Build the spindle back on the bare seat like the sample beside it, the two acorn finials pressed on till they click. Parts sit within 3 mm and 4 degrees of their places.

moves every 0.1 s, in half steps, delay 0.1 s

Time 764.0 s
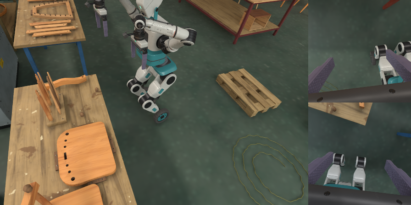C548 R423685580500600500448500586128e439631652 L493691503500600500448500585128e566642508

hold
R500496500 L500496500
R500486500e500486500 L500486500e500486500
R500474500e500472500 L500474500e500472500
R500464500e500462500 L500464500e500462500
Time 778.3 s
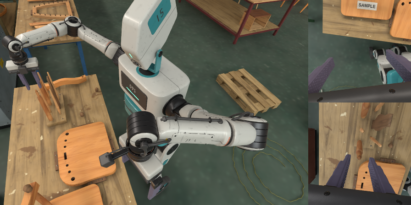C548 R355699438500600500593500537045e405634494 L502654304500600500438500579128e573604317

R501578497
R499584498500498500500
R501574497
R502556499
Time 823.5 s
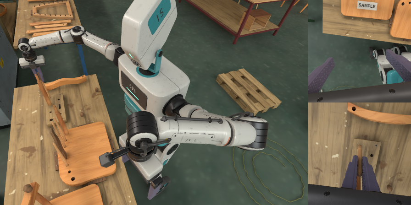C548 R335730486500600501593500537010e407652505 L502654304500600500438500579128e573604317

R500496500
R500476500
R502452499
R508444498
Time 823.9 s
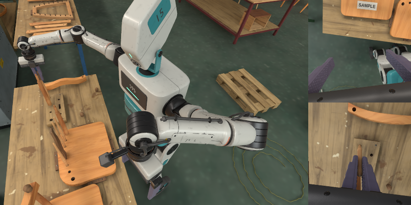C548 R335726486500600500593500537010e407651505 L502654304500600500438500579128e573604317

R517448494
R539468480
R561488466
R572498448
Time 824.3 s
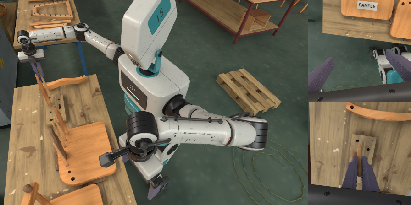C548 R341717483500600501593500537010e410649510 L502654304500600500438500579128e573604317

R572500430
R560500415e502492499
R548500406
R536500399
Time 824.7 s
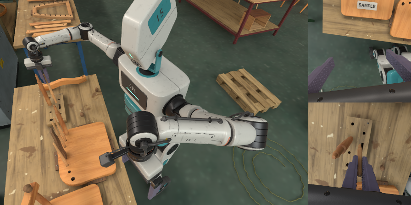C548 R356717467499600501593500537010e414651515 L502654304500600500438500579128e573604317

R533502398
R531500397
R529500398
R530500400e469476439
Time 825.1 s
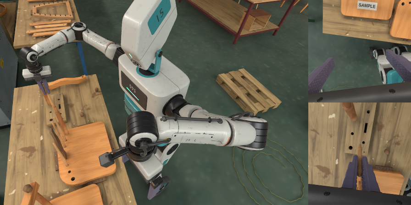C548 R363717444500600501593500537010e408646506 L502654304500600500438500579128e573604317

R529500398e471476434
R529500398e474480432
R530502400e476480422
R530500400e480484421
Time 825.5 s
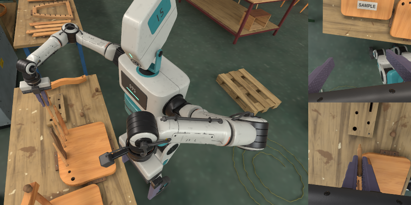C548 R370717422500600501593499537010e401641491 L502654304500600500438500579128e573604317

R530498400
R531500399
R531500399
R531500399
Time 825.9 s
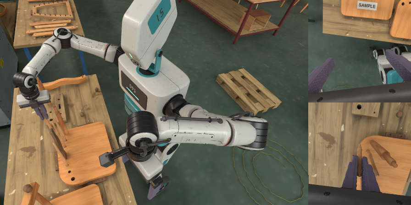C548 R376717399500600501593499537010e398639472 L502654304500600500438500579128e573604317

R534500400
R535500401e511496411
R535500401e518496408
R535500401
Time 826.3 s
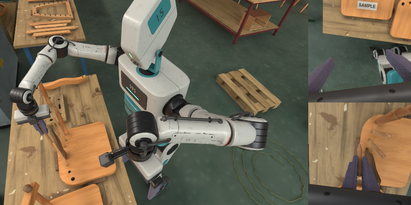C548 R384717377500600501593499537010e399638451 L502654304500600500438500579128e573604317

R538500402
R542500407
R547504416
R560508445
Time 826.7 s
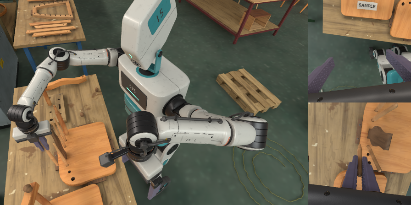C548 R393718355500600501593499537010e405640430 L502654304500600500438500579128e573604317

R569512476
R558512500
R544510511
R523506511
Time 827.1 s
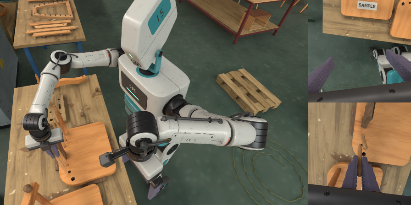C548 R406720351499600501593500537010e408640424 L502654304500600500438500579128e573604317

hold
hold
hold
R503506501
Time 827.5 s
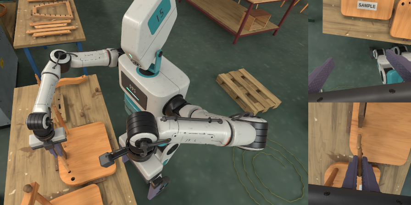C548 R408721352500600501593500537010e408640425 L502654304500600500438500579128e573605317

R503514501
R500522500
R500528500
R498534501
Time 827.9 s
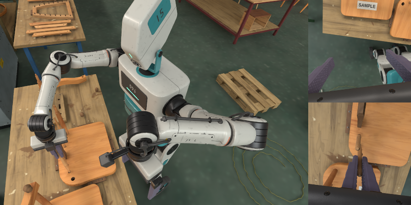C548 R409724352500600501593500537010e408641425 L502654304500600500438500579128e573605317

R500536500
R498544501
R498544501
R499532503
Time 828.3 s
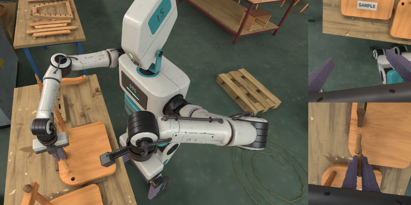C548 R408730352500600501593500537010e407645424 L502654304500600500438500579128e573604317

hold
hold
R499520503
R499518503502500499516
R499510503
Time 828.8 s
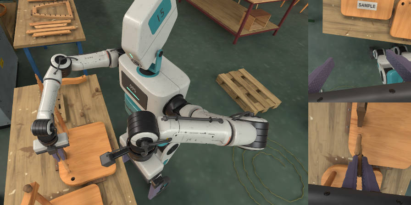C548 R408731352500600500593500537010e407645424 L502654304500600500438500579128e573605317

R499502503502500499520
R499500503
R500494500
hold
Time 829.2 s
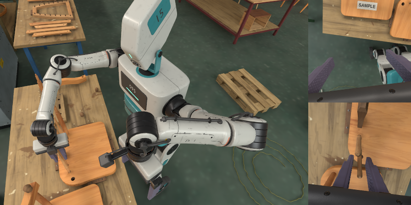C548 R408731352500600501593499537030e407646424 L502654304500600500438500579128e573605317

R500494500
R500474500
R500448500e505464504
R500420500e506454508
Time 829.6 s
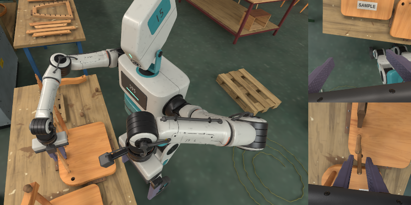C548 R408727352500600501593499537030e407644425 L502654304500600500438500579128e573604317

R500402500e507454510
R496398506500500500500e506452517
R493406517500500500514
R480430540
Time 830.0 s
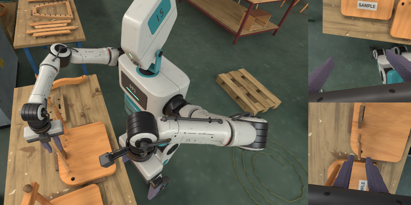C548 R408705353500600500593500537030e409633427 L502654304500600500438500579128e573604317

R464458561
R453482580
R447496590
R447500594
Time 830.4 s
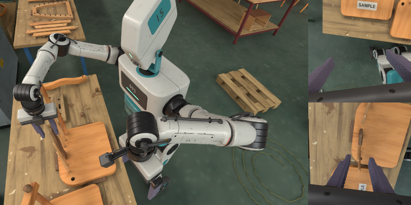C548 R400697368500600500593500537044e405628440 L502654304500600500438500579128e573604317

R447502594
R447502594e488504587
R447502594e493506584
R448502592e499510581
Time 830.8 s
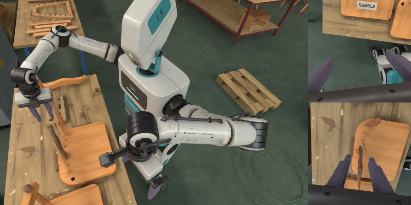C548 R388697389500600500593500537044e400629460 L502654304500600500438500579128e573604317

R448502592e501514578
R447500594e505516576
R447502594e509516571
R447502594e512520568
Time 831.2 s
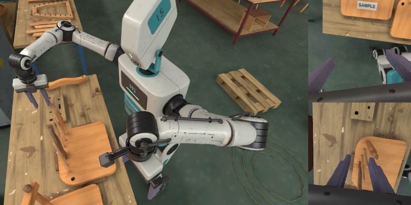C548 R376698410500600500593500537044e400633478 L502654304500600500438500579128e574604317

R446500593e513520561
R446502593e515518555
R447502594e516516550
R447502594e516518544
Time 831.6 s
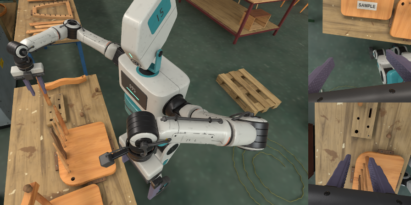C548 R364698431500600500593500537044e403637492 L502654304500600500438500579128e574604317

R446500593e515518537
R446500593e514514531
R449502593e514510527
R450502591
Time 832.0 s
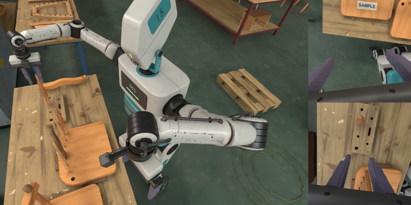C548 R352698452500600500593500537044e406641501 L502654304500600500438500579128e573604317

R451502585
R460500567
R473500548501500502500
R488500524
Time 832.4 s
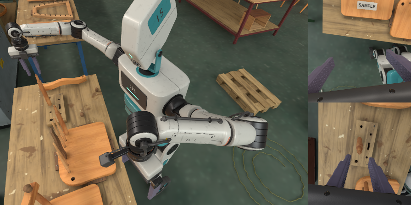C548 R343699469500600500593500537044e408642504 L502654304500600500438500579128e573604317

hold
hold
R499500498
R500506500
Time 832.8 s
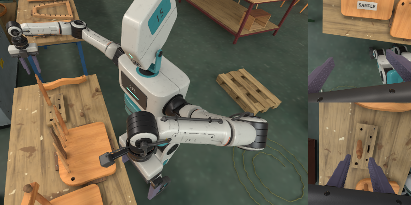C548 R342699470500600500593500537044e408643504 L502654304500600500438500579128e573604317

R500528500
R497556499
R497578499
R500586500
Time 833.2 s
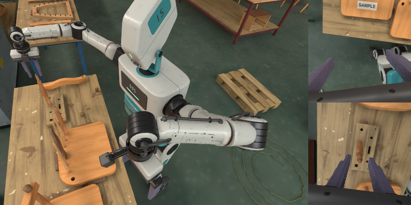C548 R341707470500600501593500537044e408645505 L502654304500600500438500579128e573604317

R502574499500500500500
R499554498
R499530498500500500500
hold
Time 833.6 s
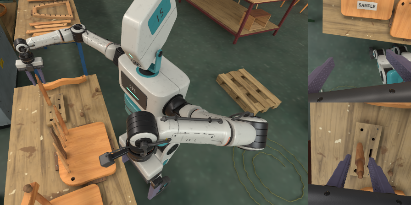C548 R341722470500600501593499537044e407649505 L502654304500600500438500579128e573604317

hold
R501498502500500500460
R501500502500500500460
R500500500500500500460
hold
